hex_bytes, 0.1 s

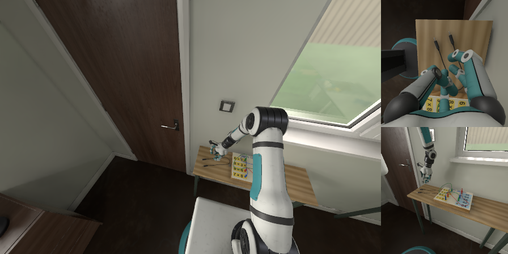R 187 885 502, -38 93 0, 85 35 39, 27, tips 0 27 100, 24 -8 146, 11 15 146, -11 15 147, -23 -8 146. Base. Camera 1016, 0 74 67, 100 0 0

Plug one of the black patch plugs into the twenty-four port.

80A8278C99247F18F5D45800800800800800800800800800800800800800800800800800800
